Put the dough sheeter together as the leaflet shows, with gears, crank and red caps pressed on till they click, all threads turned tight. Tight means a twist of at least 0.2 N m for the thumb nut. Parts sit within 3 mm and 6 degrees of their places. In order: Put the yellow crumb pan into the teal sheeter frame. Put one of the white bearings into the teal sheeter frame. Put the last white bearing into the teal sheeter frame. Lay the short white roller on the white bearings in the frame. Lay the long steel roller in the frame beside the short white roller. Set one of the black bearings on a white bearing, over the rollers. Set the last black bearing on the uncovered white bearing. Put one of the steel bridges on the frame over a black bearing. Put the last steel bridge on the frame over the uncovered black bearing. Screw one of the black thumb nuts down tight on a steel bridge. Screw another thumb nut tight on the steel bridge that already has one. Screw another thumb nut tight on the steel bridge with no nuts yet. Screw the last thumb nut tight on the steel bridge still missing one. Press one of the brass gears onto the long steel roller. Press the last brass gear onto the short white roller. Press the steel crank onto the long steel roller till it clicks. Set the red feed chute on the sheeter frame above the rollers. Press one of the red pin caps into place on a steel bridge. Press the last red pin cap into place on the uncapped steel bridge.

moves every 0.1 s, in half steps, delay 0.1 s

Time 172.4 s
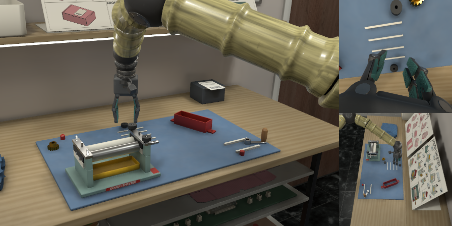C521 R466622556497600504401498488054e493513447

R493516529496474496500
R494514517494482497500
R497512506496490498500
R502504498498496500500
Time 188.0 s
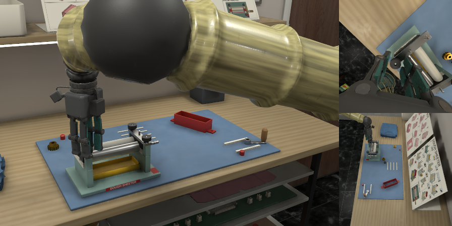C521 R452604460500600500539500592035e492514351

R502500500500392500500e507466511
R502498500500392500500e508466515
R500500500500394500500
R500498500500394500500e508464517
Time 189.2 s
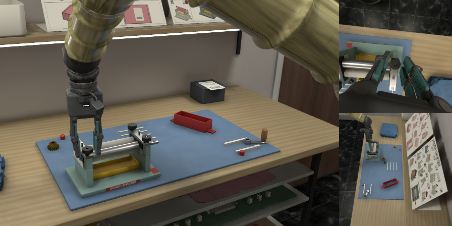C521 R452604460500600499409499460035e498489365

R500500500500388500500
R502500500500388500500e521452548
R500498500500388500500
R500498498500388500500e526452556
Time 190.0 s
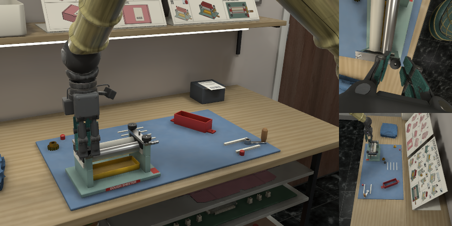C521 R452604460500600500548499412035e508468388

R500498498500388500500e532464573
R500498500500388500500e532468577
R500498500500406500484
R502500500498452500500
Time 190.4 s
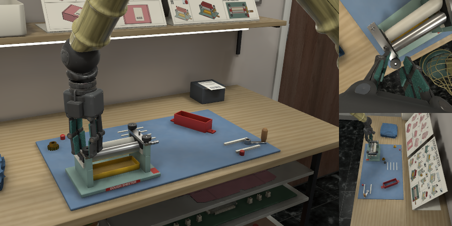C521 R452604460500600500597500477035e515460404

R500500498500506500500e497502494
R500500498500562500500e479516450
R500500498500598500500
R500500498500612500494e465536417
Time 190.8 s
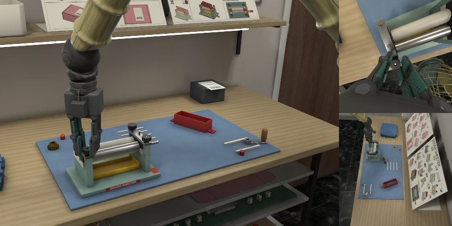C521 R452604461500600500599500488024e515460405

R502500500502614500500
R502500500502614500500e465546415
R502500500502614500500
R502500500502614498500e466554425
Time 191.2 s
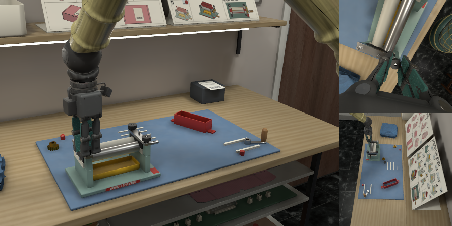C521 R452604460499600499551499414023e509467389

R502500500502612498500e468558427
R502500498502612498500
R502500498502612500500e474556440
R502500498502612500500e476558444
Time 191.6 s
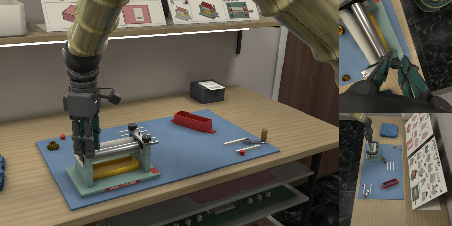C521 R452604460500600499471499404023e503478375

R502500498500612500500e479556450
R502500498500612500500
R502500498500612498500e482554460
R502500498500610498500
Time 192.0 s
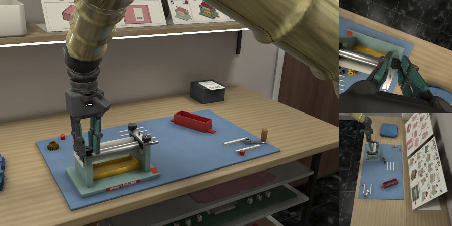C521 R452604460499600499410499457023e498489365

R502500498500608498500e484550467
R502500498500606500500
R500500498502606500500e489546473
R500500498500606498500e489546475
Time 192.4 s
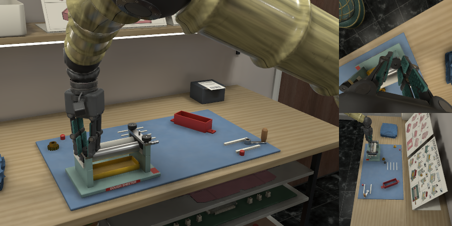C521 R452604460499600499406499535023e495499358

R500500498500608500500
R500500498500608500500e492538481
R500500498500606500500
R500500498500606500500e492536485
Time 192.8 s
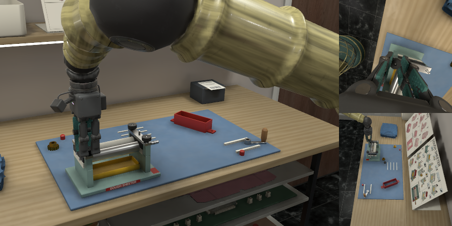C521 R452604460499600500459500591023e493507354

R500500498500606500500
R500500498500606500500e493534489
R500500498500606500500
R500500498500608500500e495532490
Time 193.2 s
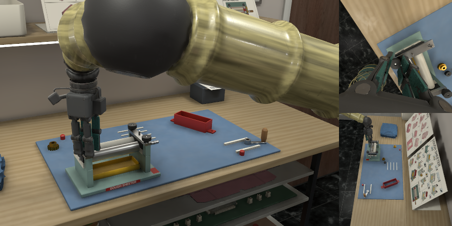C521 R452604461500600500536500593023e492514351

R500500498500608500500e495532490
R500500498500580500500
R500500498500536500500
hold
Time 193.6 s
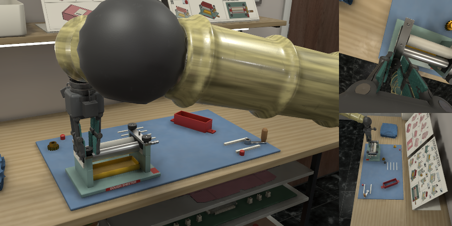C521 R452604461500600500589500547023e491520349

hold
R500500498500500500500
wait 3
R500500498500500500512
R500500498500496498500
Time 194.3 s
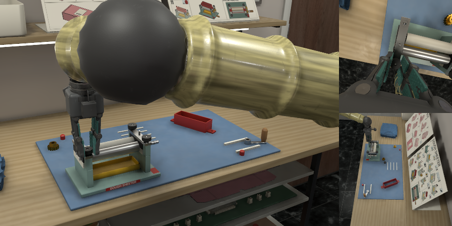C521 R452604461500600500590500543023e491520349

R500500498500458498500e500492504
R502498500500416500500e503480508
R502498502500396500500
R500498500500394500500e505470510
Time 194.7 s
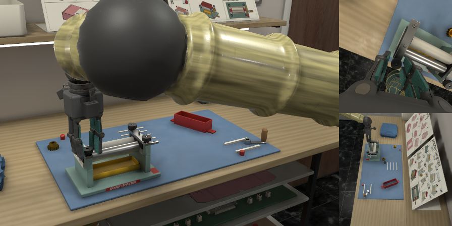C521 R452604460501600500580500560035e491518350

R500498498500394500500e505472510
R500498498500394500500e505472510
R502498500500394500500e505470512
R502498500500394500500
